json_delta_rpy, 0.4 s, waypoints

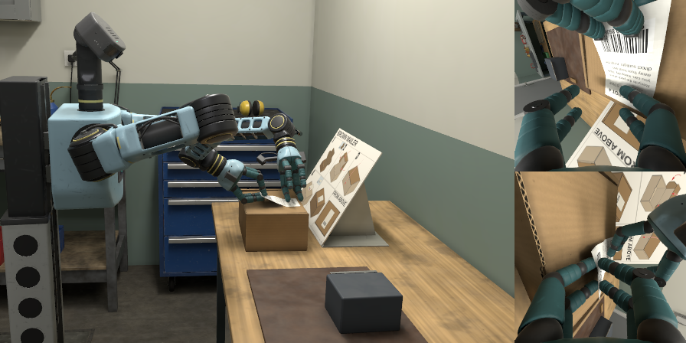R 502 -46 133, 84 -10 -53, 53 -6 85, 0, tips 19 -12 129, 19 5 127, -19 5 128, -19 -9 128. L 591 -70 143, 0 -73 -69, 14 68 -72, 53, tips 19 34 131, 19 -36 131, -19 -36 131, -19 37 131. Base. Camera 145 -1464 538, 23 95 -23, 97 -23 3

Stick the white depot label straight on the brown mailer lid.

{"right": {"position": {"x": -4.2, "y": 0.7, "z": 0.5}, "rotation": {"roll": 0.0, "pitch": 0.2, "yaw": 0.5}, "grip": 0.03, "thumb": {"thumb_x": 0.0, "thumb_y": -0.5, "thumb_z": 0.9}, "index": {"index_x": 0.0, "index_y": 2.3, "index_z": 1.8}, "middle": {"middle_x": 0.0, "middle_y": 1.9, "middle_z": 1.1}, "ring": {"ring_x": 0.0, "ring_y": -1.8, "ring_z": 1.1}}, "left": {"position": {"x": 0.4, "y": 0.7, "z": -5.5}, "rotation": {"roll": -0.1, "pitch": -0.3, "yaw": -0.1}, "grip": 0.64, "thumb": {"thumb_x": 0.0, "thumb_y": 18.1, "thumb_z": 0.0}, "index": {"index_x": 0.0, "index_y": -0.4, "index_z": 0.0}, "middle": {"middle_x": 0.0, "middle_y": -0.4, "middle_z": 0.2}, "ring": {"ring_x": 0.0, "ring_y": 1.0, "ring_z": 0.1}}, "base": {"forward": -0.2, "left": 0.9, "turn_left": 0.0}}
